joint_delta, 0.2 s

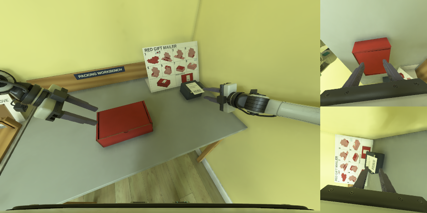R joints 83 66 -106 105 -160 21 -20, 624 -270 117, 81 30 -50, -47 -17 -86, 40. L joints 84 83 -88 109 -65 62 -51, 437 294 149, 20 -54 -82, 94 35 0, 70. Torso joints 361. Base. Head 0 48. Camera 149 0 528, 67 0 -74, 0 -100 0

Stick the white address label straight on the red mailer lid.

R477471514461486488510500 L500499500499500500500500 B500500500 E500500
